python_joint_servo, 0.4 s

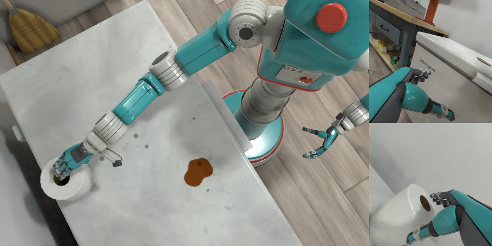R joints 36 44 5 62 10 -43 25, 429 -476 960, 34 -29 -90, 68 -59 44, 63, tips 10 -8 81, 14 69 82, 3 70 83, -8 70 80, -19 69 68. L joints -35 46 -24 105 13 20 91, 182 107 817, 20 -93 -31, -96 -25 14, 63, tips 10 8 81, 14 -69 82, 3 -70 83, -8 -70 80, -19 -69 68. Torso joints 392. Camera 448 -182 1865, -22 -6 -97, -25 97 -1
right.servo_j([0.626, 0.765, 0.095, 1.085, 0.182, -0.756, 0.441])
right.gripper.move(0.063)
right.move_thumb(0.010, -0.008, 0.081)
right.move_index(0.014, 0.069, 0.082)
right.move_middle(0.003, 0.070, 0.083)
right.move_ring(-0.008, 0.070, 0.080)
right.move_little(-0.019, 0.069, 0.068)
left.servo_j([-0.604, 0.796, -0.419, 1.837, 0.220, 0.343, 1.588])
left.gripper.move(0.063)
left.move_thumb(0.010, 0.008, 0.081)
left.move_index(0.014, -0.069, 0.082)
left.move_middle(0.003, -0.070, 0.083)
left.move_ring(-0.008, -0.070, 0.080)
left.move_little(-0.019, -0.069, 0.068)
torso.move(0.392)

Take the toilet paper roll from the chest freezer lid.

right.servo_j([0.615, 0.722, 0.087, 0.973, 0.148, -0.626, 0.451])
